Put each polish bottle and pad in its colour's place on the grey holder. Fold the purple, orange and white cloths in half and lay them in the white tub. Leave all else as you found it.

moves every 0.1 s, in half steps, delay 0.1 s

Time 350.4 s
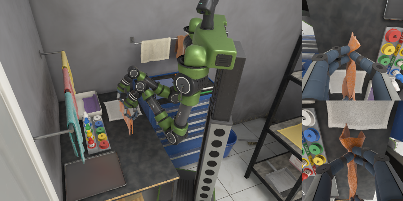C536 R451732566496600499590504543000t500495644i512508646m488510645e542723577 L467733523495600499405495468000t500502644i512487646m488487646e537725479

R456492551499506507500 L458492550499504507500
R450490556497506508500 L450490556499504507500
R446492561497508508500 L447490560497504508500
R443490565498508510500 L445490564498504510500
R444490566498508510500 L444490566498504510500
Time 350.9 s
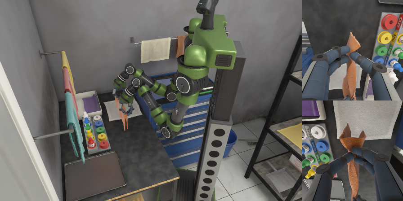C536 R441731577491600497592509538000t500495644i512507646m488510645e536722580 L457731534491600497405490471000t500502644i512487646m488487646e530723487

R443490565498508510500 L446490565498504510500
R445490564498508510500 L445490564498506510500
R443490565498510510500 L444490562498506510500
R443490565498510510500 L444490562500506509500
R443490565498508510500 L443490565500504509500
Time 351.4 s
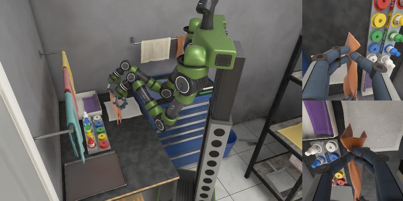C536 R428729591484599496593516533000t500495644i512507646m488510645e528718584 L445730548484599496405484475000t500503644i512487646m488487646e521718498

R443488565498508510500 L443490565500504509500
R445490564498508510500 L445490564498504510500
R444490562498508510500 L445488564498506510500
R444490562498508510500 L445488564498506510500
R442488563498508510500 L445490564498506510500
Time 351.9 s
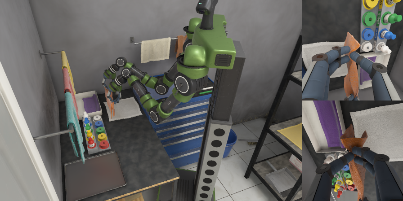C536 R416728605478597496594522527000t500495644i512507646m488510645e520714590 L432728562478597495405478478000t500503644i512487646m488487646e513711508

R443488565497510508500 L444490562500504509500
R445488564496510509500 L444490562500504509500
R447490560498508510500 L446490558500504509500
R451490554498508510500 L449490555500504509500
R455490549499506507500 L457490548500504509500
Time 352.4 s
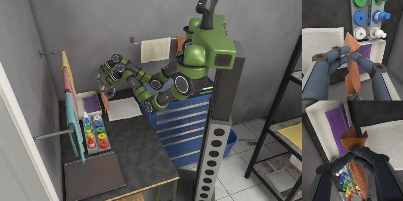C536 R403726619472596495594528520000t500495644i512507646m488510645e512707597 L420726576472596495406472482000t500503644i512487646m488487646e506701518

R461490542499506507500 L462490544500504509500
R467492537499506507500 L469492536499504507500
R472494530 L474494529
R480494523500504504500 L479496522500502504500
R486494516 L486496516
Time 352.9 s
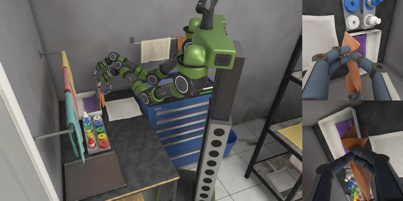C536 R395725628468594495593533516000t500495644i512507646m488510645e506701602 L411725586467594494407467484000t500503644i512487646m488488646e501691525

R493496508 L493496508
hold
hold
hold
hold
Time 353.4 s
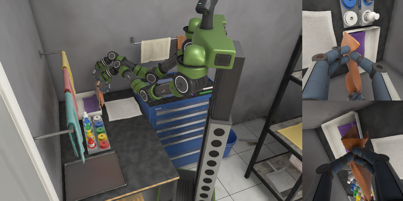C536 R392725631467594495593534515000t500495644i512507646m488510645e505699603 L409724588466594495407466485000t500503644i512487646m488488645e499689527

hold
L501498497
hold
hold
L503496496
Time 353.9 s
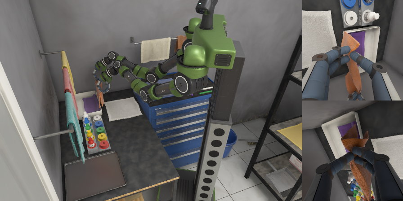C536 R392724631466594495593534515000t500495644i512507646m488510645e505699603 L409724588466594495407466485000t500503644i512487646m488488645e499688527

Re495502503 Le496504502
Re493508504 L503496496e495510503
R502496499e491514504 Le495516503
R502494499e489516505 Le494518505
Re489520505 Le494520505
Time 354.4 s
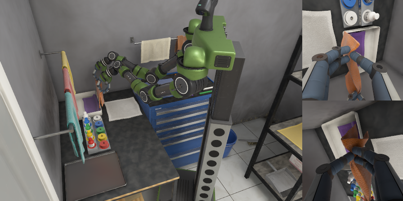C536 R392724631466594495593534515000t500495644i512507646m488510645e505701603 L409724588466594495407466485000t500503644i512487646m488488645e499690527

Re489522505 Le494524505
Re487526506 Le492526506
R503496496498500501500e486528507 L503496496e492528506
Re486528507 Le493530508
Re484530508 Le491530509
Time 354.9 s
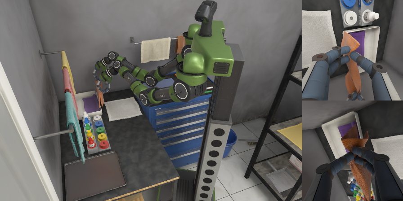C536 R392724631466594495593534515000t500495644i512507646m488510645e503707604 L409724588466594495407466485000t500503644i512487646m488488645e498696528

Re483530506 Le491532509
Re481532507 Le489532510
Re481530507 Le489532510
Re481530507 Le489530510
Re481528507 Le489530510
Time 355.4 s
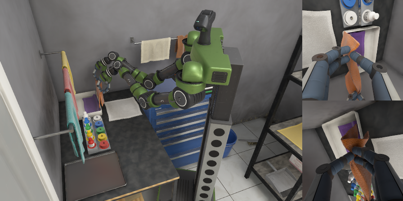C536 R392724631466594495593534515000t500495644i512507646m488510645e500714605 L409724588466594495407466485000t500503644i512487646m488488645e497704530

Re481528507 Le489528510
Re481526507 Le489528510
Re481526507 Le489526510
Re481524507 Le489526510
Re481524507 Le489526510
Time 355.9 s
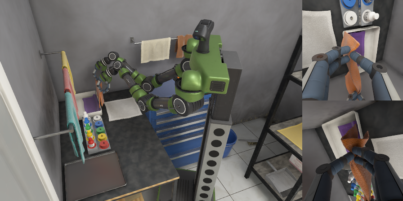C536 R392724631466594495593534515000t500495644i512507646m488510645e497721607 L409724588466594495407466485000t500503644i512487646m488488645e495711532

Re481524507 Le489524510
Re481524507 Le489524510
Re481524507 Le489524510
Re481522507 Le489522510
Re481520507 Le489522510
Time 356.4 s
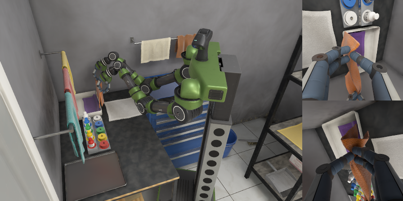C536 R392724631466594495593534515000t500495644i512507646m488510645e493727608 L409724588466594495407466485000t500503644i512487646m488488645e494717534

R501498497e485516505 Le491518509
Re487514505 L503500496e492514506
Re490510503 Le494510505
Re492508502 Le495508503
R504500498
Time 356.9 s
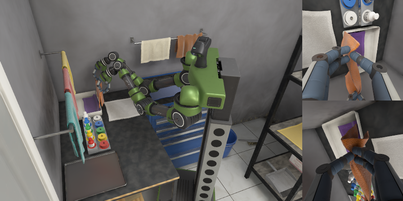C536 R392724631466594495593534515000t500495644i512507646m488510645e490731609 L409724588466594495407466485000t500503644i512487646m488488645e492721536

Re495504503 Le496502502
hold
hold
hold
hold
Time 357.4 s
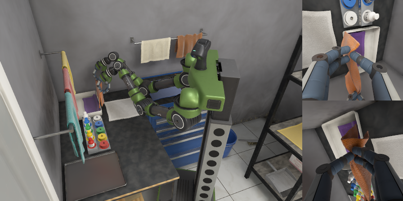C536 R392724631466594495593534515000t500495644i512507646m488510645e490732610 L409724588466594495407466485000t500503644i512487646m488488645e492722536

hold
R501498497
R496498497501500502500 L496500497499500503500
R492498497500500504500 L492500497500500504500
R485500496499500507500 L485500496499500507500
R480500496498502510500 L480500496498500510500
R474502497499502512500 L474502497497500513500
R468502498498502514500 L468502498498498514500
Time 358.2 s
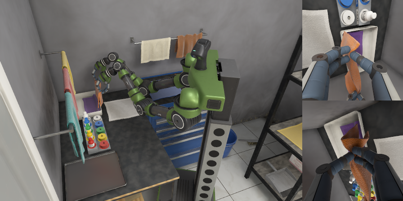C536 R390725631463593494592537515000t500495644i512507646m488510645e490732610 L406724588463593494408463485000t500503644i512487646m488488645e491722536

R461502497497500517500 L461502497497498517500
R456502497496500520500 L456502497496498520500
R452502497497502521500 L452504497496498522500
R447504497496502524500 L447506497496498524500
R445504497497502526500 L445506497496498524500
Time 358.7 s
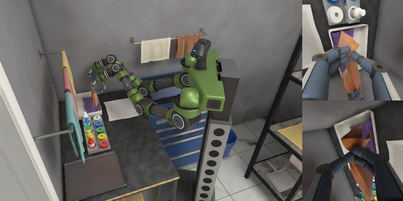C536 R381725631453588493587548513000t500495644i512507646m488509645e490732609 L397725588452587491414452485000t500503644i512487646m488488645e491721536

R445504497497502526500 L444506495496498524500
R445508494496502524500 L445508494496500524500
R448512490496502524500 L448512490496502524500
R450518485497500521500 L452518484496504522500
R453524481497500521500 L453524479497506521500i500525488
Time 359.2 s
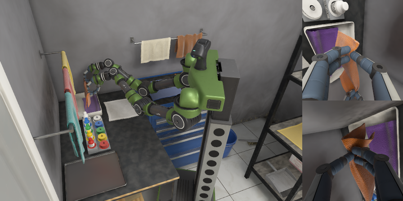C536 R368727631438578491577562511000t500495644i512507646m488509645e489732608 L385727588438578489423437486000t500503645i512487646m488488645e488720535

R456526480498500519500 L457526477498508519500
R459526480498502519500 L460528478497508517500
R467526483498502514500 L466526481498506514500
R473526487499500512500i500476487 L474528484498506510500
R481526489499500507500 L480526488499506507500
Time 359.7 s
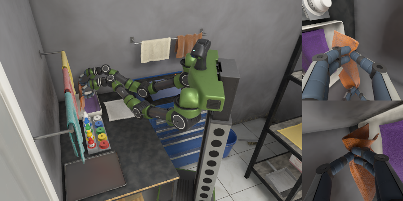C536 R358732627428569490568572510000t500495644i512507646m488509644e488732606 L375732584428569490432428491000t500503645i512488646m488488645e487724531

R487522491501500506500 L486522489
R491518491 L491518491500504504500
R495512494500500504500 L494514492
R497506495
hold
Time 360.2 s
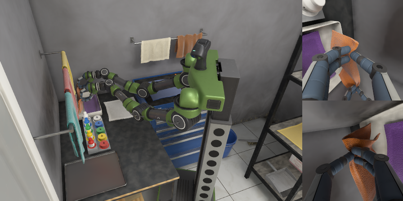C536 R355738626426566490565575510000t500495644i512506646m488509644e488732605 L371737583425566492434425493000t500503645i512488646m488488645e486727528

L503498496501500502500
hold
hold
hold
hold
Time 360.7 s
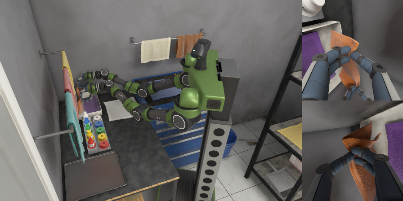C536 R354738626425566490565576510000t500495644i512506646m488509644e488732605 L371738583425566492435425493000t500503645i512488646m488488645e486727528

hold
L504496494
hold
hold
hold
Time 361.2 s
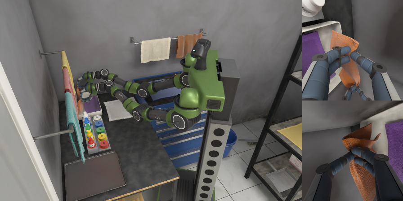C536 R354738626425566490565576510000t500495644i512506646m488509644e488732605 L371738583425566493435425493000t500503645i512488646m488488645e486727528

hold
R500500496 L499500494499500503500
R496504496500500504500 L496504491500502504500
R489510492499500507500 L490510489500502509500
R486514489499498512500 L486514489499504512500
R483516488497498513500 L483518488498504514500
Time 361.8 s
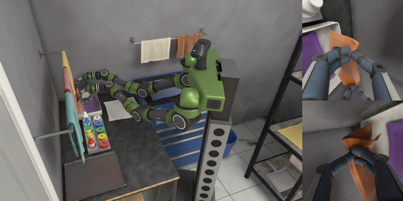C536 R353739625424564490564577510000t500495644i512506646m488509644e488732605 L370739582424564493436423494000t500503645i512488646m488488645e486728527

R483516488498498514500 L482520487498504514500
R483518488498498514500 L482520487498504514500
R484518490498500514500 L483520488500504513500
R489520492 L487520488498504510500
R497522495498500505500 L494524492499504507500
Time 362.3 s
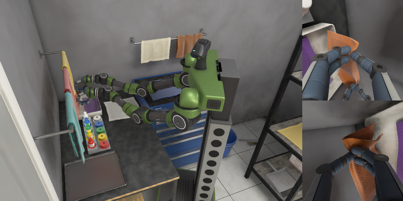C536 R349743623419557487556582509000t500495644i512506646m488509644e486730604 L365743580417556494444417496000t500503645i512488645m488488645e486730525

R505524497 L502524495501504502500
R513522500499500498500 L511524499501504497500
R520518504502500495500 L519522502501502493500
R525516505502500490500 L524518504500500491500
R528512506502500490500 L527514504501498488500
